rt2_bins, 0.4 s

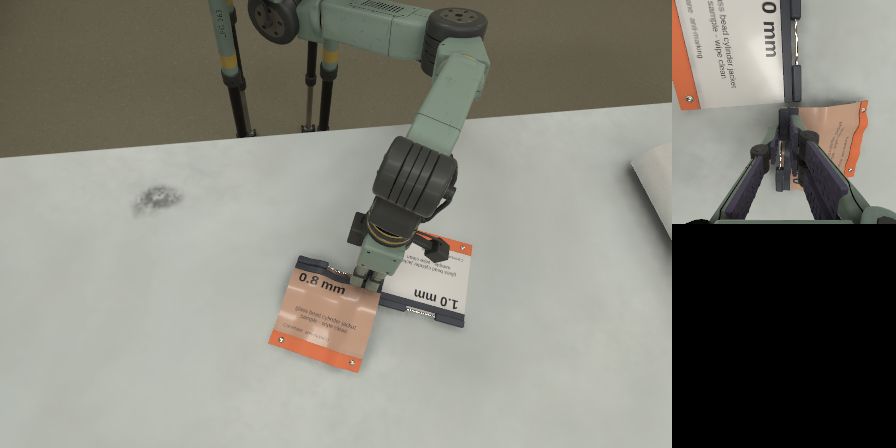R 794 64 46, 16 -6 -99, 88 -45 17, 12. Camera 929 -72 626, -36 16 -92, 17 98 10

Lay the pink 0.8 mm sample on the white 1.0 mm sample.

0 124 134 177 113 87 150 255
